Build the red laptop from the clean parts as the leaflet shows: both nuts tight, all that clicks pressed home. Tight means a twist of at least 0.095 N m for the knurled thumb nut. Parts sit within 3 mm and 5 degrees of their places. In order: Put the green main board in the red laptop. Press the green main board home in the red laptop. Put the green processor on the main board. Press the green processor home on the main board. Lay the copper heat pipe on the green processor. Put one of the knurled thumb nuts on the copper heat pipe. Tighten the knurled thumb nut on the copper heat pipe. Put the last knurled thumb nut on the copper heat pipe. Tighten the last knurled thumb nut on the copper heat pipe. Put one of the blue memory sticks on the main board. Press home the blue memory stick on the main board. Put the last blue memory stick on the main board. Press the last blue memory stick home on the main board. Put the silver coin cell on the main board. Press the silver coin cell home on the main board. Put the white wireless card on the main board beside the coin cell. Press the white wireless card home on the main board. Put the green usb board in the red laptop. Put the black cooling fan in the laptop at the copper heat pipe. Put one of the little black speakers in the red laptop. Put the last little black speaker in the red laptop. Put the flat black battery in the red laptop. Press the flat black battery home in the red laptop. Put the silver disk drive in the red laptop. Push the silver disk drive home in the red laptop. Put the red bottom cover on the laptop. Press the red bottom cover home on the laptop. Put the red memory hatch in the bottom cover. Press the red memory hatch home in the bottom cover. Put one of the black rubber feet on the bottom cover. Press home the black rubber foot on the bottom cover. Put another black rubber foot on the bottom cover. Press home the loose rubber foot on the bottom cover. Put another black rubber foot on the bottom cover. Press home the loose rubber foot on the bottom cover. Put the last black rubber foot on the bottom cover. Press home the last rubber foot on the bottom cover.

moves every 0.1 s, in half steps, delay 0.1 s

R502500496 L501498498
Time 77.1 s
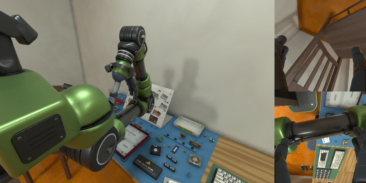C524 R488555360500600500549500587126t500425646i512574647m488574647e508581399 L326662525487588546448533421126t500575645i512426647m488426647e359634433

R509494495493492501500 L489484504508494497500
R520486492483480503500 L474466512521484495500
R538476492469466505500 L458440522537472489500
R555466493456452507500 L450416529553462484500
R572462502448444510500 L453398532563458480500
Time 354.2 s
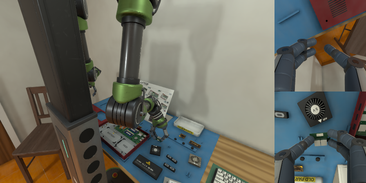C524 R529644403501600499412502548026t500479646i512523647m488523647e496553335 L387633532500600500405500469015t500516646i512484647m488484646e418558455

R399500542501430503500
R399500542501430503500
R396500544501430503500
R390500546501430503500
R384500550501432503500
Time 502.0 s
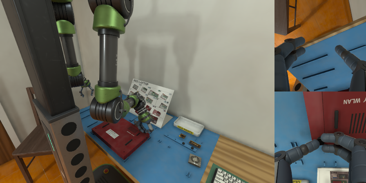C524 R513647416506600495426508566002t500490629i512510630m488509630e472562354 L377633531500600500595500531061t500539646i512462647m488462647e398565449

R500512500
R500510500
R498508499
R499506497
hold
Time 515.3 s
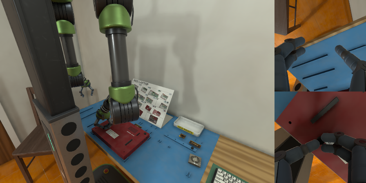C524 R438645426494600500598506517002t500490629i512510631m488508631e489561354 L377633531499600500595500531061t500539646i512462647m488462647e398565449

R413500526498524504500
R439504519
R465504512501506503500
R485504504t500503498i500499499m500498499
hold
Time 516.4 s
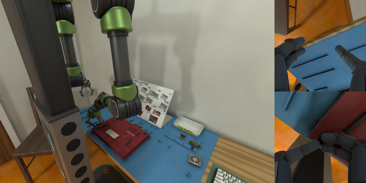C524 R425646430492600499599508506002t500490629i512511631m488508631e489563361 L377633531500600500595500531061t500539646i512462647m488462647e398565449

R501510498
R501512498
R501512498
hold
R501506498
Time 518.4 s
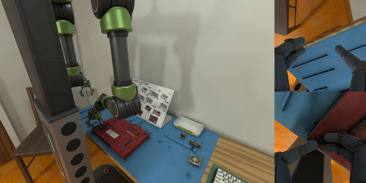C524 R426649430492600500599508506013t500485629i512515631m488515631e488563362 L377633531500600500595500531061t500539646i512462647m488462647e398565449

R499490497
R501486498501500494500
R505488498502500483500
R509492500502500474500
R511494501503500468500
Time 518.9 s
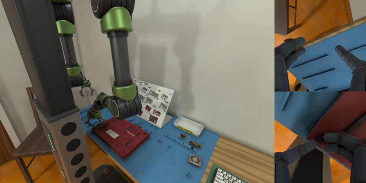C524 R427647430501600500600499506013t500485629i512515631m488515631e489563363 L377633531500600500595500531061t500539646i512462647m488462647e398565449

R511494501502500465500
R511494501502500463500
R509498500503500470500
R504506500503500481500
R504514497
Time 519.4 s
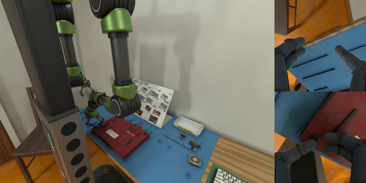C524 R429647430521598502598479506013t500485629i512515631m488515631e488564367 L377633531500600500595500531061t500539646i512462647m488462647e398565449

R501522498
R501528498
R501532498
R505532498t500496504
R508530497t500493506
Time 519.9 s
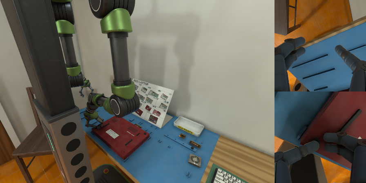C524 R428650430521598502598479506007t500491623i512515631m488515631e487564369 L377633531500600501595500531061t500539646i512462647m488462647e398565449

R510526498t500491509
R510524498t500488511
Rt500486512
R514522498t500484513
R516512499t500482514
R514494498t500480515
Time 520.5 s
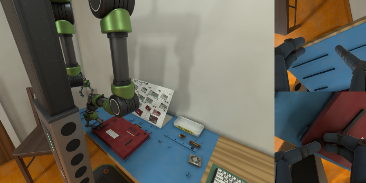C524 R427650430521598502598479506006t500491624i512515631m488515631e487564369 L377633531500600501595500531061t500539646i512462647m488462647e398565449

R512478499t500479515
R510468498t500480512
R503468499t500482509
R499478497t500487504
Rt500503497
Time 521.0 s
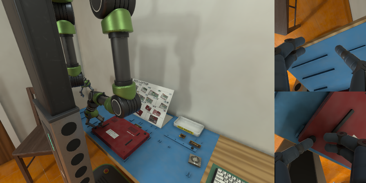C524 R429645431522598502597478506027t500470638i512515631m488515631e488564367 L377633532499600500595500531061t500539646i512462647m488462647e398565449

Rt500512493
Rt500513493
hold
B500499500
Rt500502499 B500490500
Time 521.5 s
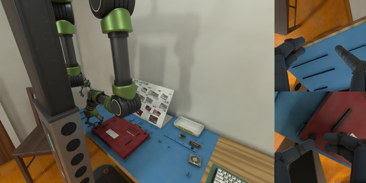C524 R429644430522598502597478506015t500483631i512515631m488515631e488564367 L377633531500600500595500531061t500539646i512462647m488462647e398565449

B500475501
B499461502
R510498489 B499454502
B499455501
B500464501
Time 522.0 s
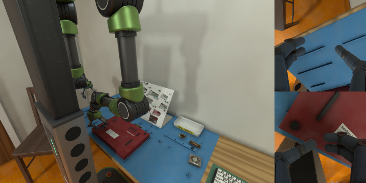C524 R444644416522598502597478506013t500484630i512515631m488515631e503564353 L392632517499600501595501531061t500539646i512462647m488462647e413565435

B500481500
hold
hold
hold
hold
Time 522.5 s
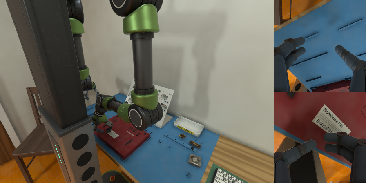C524 R445644415522597502597478507013t500484630i512515631m488515631e506564352 L393633516500600500595500532061t500539646i512462647m488462647e415565433

hold
hold
hold
hold
hold
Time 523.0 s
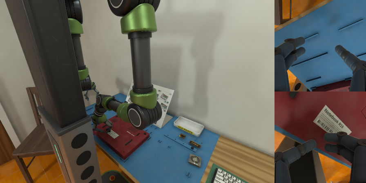C524 R447644413522598502597478506013t500484630i512515631m488515631e506564351 L395632514499600501595500531061t500539646i512462647m488462647e416565432

R496500503
hold
hold
hold
R523500494t500498500i500502500m500502500
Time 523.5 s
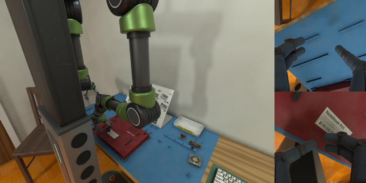C524 R447644414522598502597478507013t500484630i512515631m488515631e506564351 L394633515500600500595500531061t500539646i512462647m488462647e416565432

R546500492500502500500
R580500486501508503500
R607500482500512504500
R627500478501518507500
R637500476501520507500
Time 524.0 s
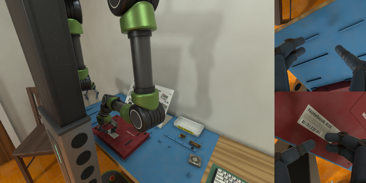C524 R460644412520598501598480502017t500482630i512516631m488517631e510562339 L394633515500600500595500531061t500539646i512462647m488462647e416565432

R639502475501522507500
R639502475501522507500
R639502475501524507500
R638500474501524507500
R637500476501526507500
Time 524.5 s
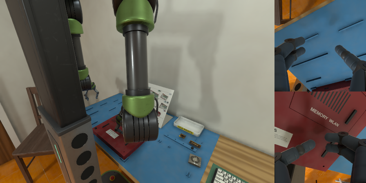C524 R491644407513599498598487485017t500482630i512516631m488517631e494558325 L394633515500600500595500531061t500539646i512462647m488462647e416565432

R637500476503526508500
R637502476503526508500
R639502477503526508500
R643502477502526505500
R644502475501526507500
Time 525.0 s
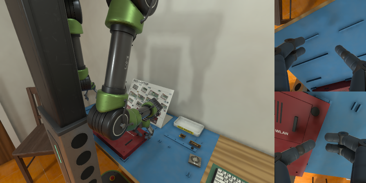C524 R516644403506600499595494469017t500482630i512516631m488517631e476560339 L394633515500600500595500531061t500539646i512462647m488462647e416565432

R646500476501526507500
R646500476503526508500
R645500473504526506500
R645500473504526506500
R643500472504526506500
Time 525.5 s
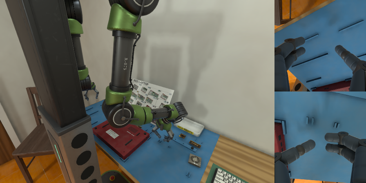C524 R545645399500600501588500452017t500482630i512516631m488517631e487564357 L394633515500600500595500531061t500539646i512462647m488462647e416565432

R642500474504524506500
R642502474504522506500
R639504475504522506500
R625518477502520505500
R603534482503516504500
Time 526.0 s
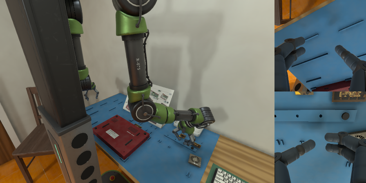C524 R574646394495600504578506438017t500482630i512516631m488517631e513564364 L395633515500600500595500531061t500539646i512462647m488462647e416565432

R566542488
R533538492
R511526496
hold
hold
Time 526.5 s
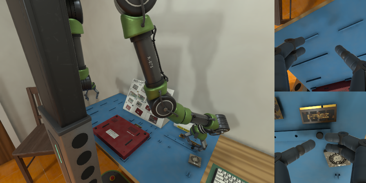C524 R585653392494600505575508434017t500482630i512516631m488517631e525561365 L395633515499600500595500531061t500539646i512462647m488462647e416565432

hold
hold
R496502503
R495506506500502500500
R495514506
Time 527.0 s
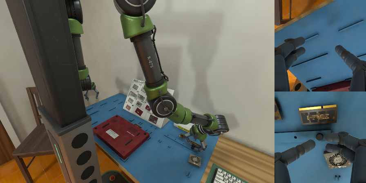C524 R584654393494600505574508434017t500482630i512516631m488517631e525561366 L395633515499600500595500531061t500539646i512462647m488462647e416565432

R496518503
R500518500
R500514500
hold
R498504499
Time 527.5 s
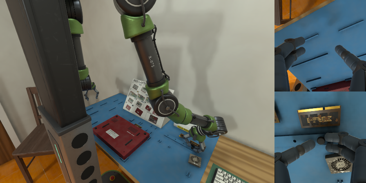C524 R584657394494600505574508433017t500482630i512516631m488517631e527560366 L395633515499600500595500531061t500539646i512462647m488462647e416565432

hold
hold
Rt500505500i500495500m500495500
Rt500506500
Ri500494500m500495500
Rt500506500i500494500m500494500
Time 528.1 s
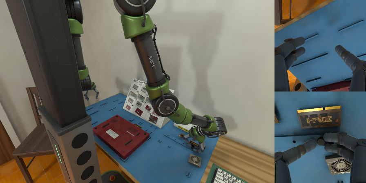C524 R584657394494600505574508433008t500487630i512512631m488512631e527560366 L395633515499600500595500531061t500539646i512462647m488462647e416565432

Rt500506500i500494500m500494500
Rt500501499i500499499m500499499
Rt500503497i500498497m500498497
Ri500497497
Rm500497498
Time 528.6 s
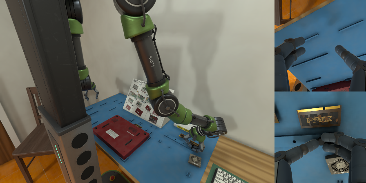C524 R584657394494600505574508433004t500490629i512510631m488511630e527560366 L395633515499600500595500531061t500539646i512462647m488462647e416565432

hold
hold
R499492497t500503499i500497499m500497499
R498484499
R498474499
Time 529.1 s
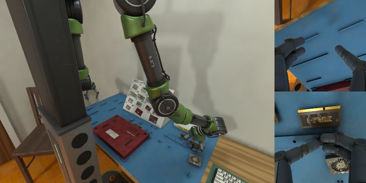C524 R584657393494600505574508433002t500490629i512509631m488510630e526560366 L395633515499600500595500531061t500539646i512462647m488462647e416565432

R496468500500498500500t500502499i500498499m500498499
R481454497498494499500
R460444496497492501500
R428450496496486500500
R402464494492484498500
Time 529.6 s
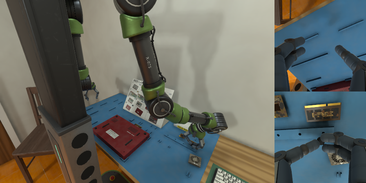C524 R581648393494600504576507435002t500490629i512509631m488510630e516563365 L395633515499600500595500531061t500539646i512462647m488462647e416565432

R384482496489480499500t500503499i500497499
R377494497487478500500t500503498
R374500498487476500500
R376502499485476499500t500502499i500498499
R376502499485476499500
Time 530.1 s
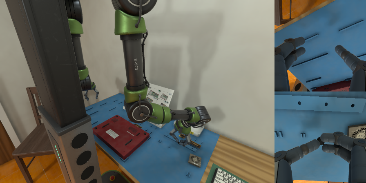C524 R557646393495600495585502447002t500490629i512509631m488510630e495565360 L394633515499600500595500531061t500539646i512462647m488462647e416565432

R375502496486476502500
R375502496487476503500
R374500494487476503500
R376500490492478503500
R376500484498480504500
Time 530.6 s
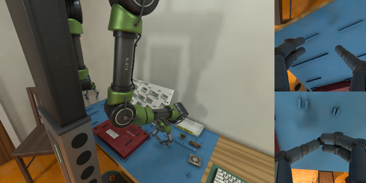C524 R532646392496599484593497462002t500490629i512509631m488510630e480562349 L394633515499600500595500531061t500539646i512462647m488462647e416565432

R377500477506484505500t500503498i500497498
R378498471513486506500t500502499i500498499
R381496466517488506500
R381496461521490506500
R381496461521490506500
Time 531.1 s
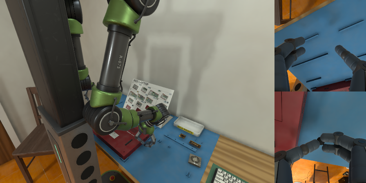C524 R504646387495599491596502474002t500490629i512509631m488510630e468555332 L394633515500600500595500531061t500539646i512462647m488462647e416565432

R384496465521492506500
R393498472516492503500
R407500476512494504500t500503498
R433502482i500497498m500497499
R457504488
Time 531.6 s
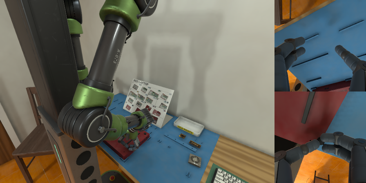C524 R485645382493600500598507479002t500490629i512509631m488510630e474546310 L394633515500600500595500531061t500539646i512462647m488462647e416565432

R479504494
Rt500502499i500498499m500498499
R496502500502500501500
hold
hold
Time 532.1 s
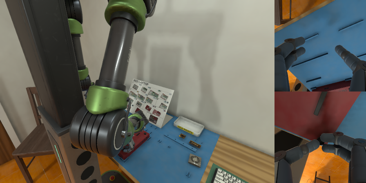C524 R481646381492600502598508479002t500490629i512509631m488510631e480546307 L394633515500600500595500531061t500539646i512462647m488462647e416565432

hold
R502502501
R503504504
R503508504
R501510503
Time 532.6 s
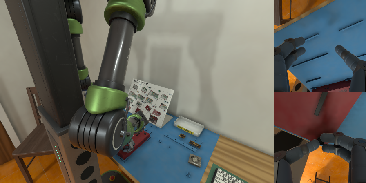C524 R481646381492600502598508479002t500490629i512509631m488510631e480546307 L394633515500600501595500531061t500539646i512462647m488462647e416565432

R500512500
R500512500
R500510500
R500508500
hold
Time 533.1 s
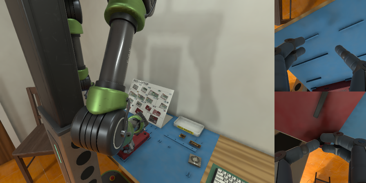C524 R481649381492600502598508480002t500490629i512509631m488510630e480547308 L394633515500600500595500531061t500539646i512462647m488462647e416565432

hold
Rt500503498
hold
Rt500504498i500497499m500497499
hold
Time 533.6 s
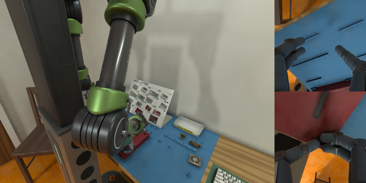C524 R481649381492600502598508480002t500490629i512509631m488510630e480547308 L394633515500600500595500531061t500539646i512462647m488462647e416565432

R501502498
R501500498
hold
R501500498
Rt500503499i500498499m500498499
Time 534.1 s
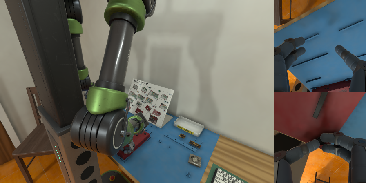C524 R481649381492600502598508480002t500490629i512509631m488510631e480547309 L394633515500600500595500531061t500539646i512462647m488462647e416565432

hold
hold
Rt500501499i500499499m500499499
Rt500500499i500499500m500499500
Rt500498500i500502500m500502500
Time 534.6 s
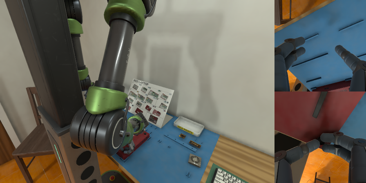C524 R481649381492600502598508480002t500490629i512509631m488510631e480547309 L394633515500600500595500531061t500539646i512462647m488462647e416565432

Rt500497500i500503500m500503500
Rt500495500i500505500m500505500
Ri500505500
Rt500497500i500503500m500502500
hold
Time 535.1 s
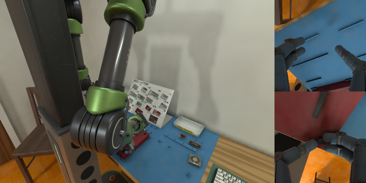C524 R481649381492600502598508480013t500485629i512514631m488515631e480547309 L394633515500600500595500531061t500539646i512462647m488462647e416565432

R500498500
R500490500
R503488499499500493500
R506488496495500482500
R509492495494500472500
R512494495494500468500
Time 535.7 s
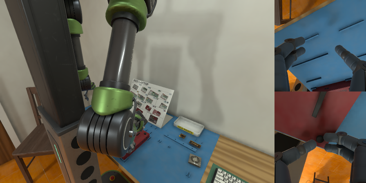C524 R482647381503600499598497480013t500484629i512514631m488515631e491546305 L394633515500600500595500531061t500539646i512462647m488462647e416565432

R511494496494500466500
R510494498494500466500
R506498501496500471500
R502504501
R498514499
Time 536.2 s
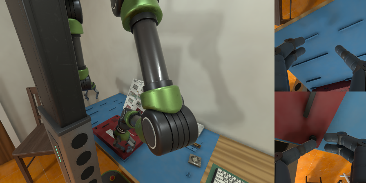C524 R485647380521598496596479480013t500484629i512514631m488515631e521547310 L395633515499600500595500531061t500539646i512462647m488462647e416565432

R499522497
R499528497
R501530498
R502530496t500497504
R506528496t500494506
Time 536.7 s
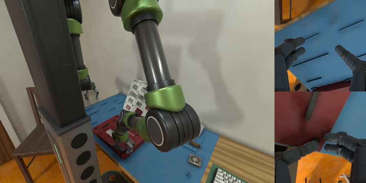C524 R483650381522598496595478480007t500490624i512514631m488515631e521548313 L394633514500600501595500531061t500539646i512462647m488462647e416565432

R506524496t500492508
Rt500489510
Rt500487512
R512520495t500484513
R513510495t500482514
